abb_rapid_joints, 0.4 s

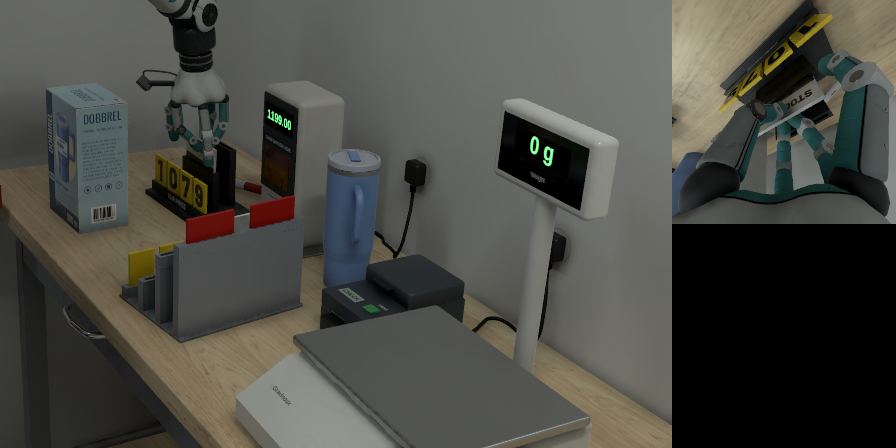R joints -26 57 67 0 49 24, 697 305 127, 11 5 -99, 99 2 11, 3, tips 0 -8 146, 67 -22 147, 6 8 146, -6 8 146, -67 -22 147. Torso joints 846. Camera -186 -1474 791, 52 77 -38, 84 -53 6
MoveAbsJ [-25.6,57.0,67.2,-0.4,48.9,24.3], vmax, fine, tool0;
g_MoveTo 2.7;
Set_thumb [0.0,-7.8,145.9];
Set_index [66.9,-21.9,147.0];
Set_middle [5.8,7.8,145.5];
Set_ring [-6.3,8.3,145.6];
Set_little [-66.9,-21.9,147.0];
Set_torso [846.2];

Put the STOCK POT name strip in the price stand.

MoveAbsJ [-26.3,59.0,65.6,-2.5,49.2,26.2], vmax, fine, tool0;
g_MoveTo 0.0;
Set_thumb [0.0,7.4,135.7];
Set_index [67.0,-21.3,147.1];
Set_middle [0.0,0.1,140.5];
Set_ring [1.0,-0.8,138.7];
Set_little [-67.0,-21.3,147.1];
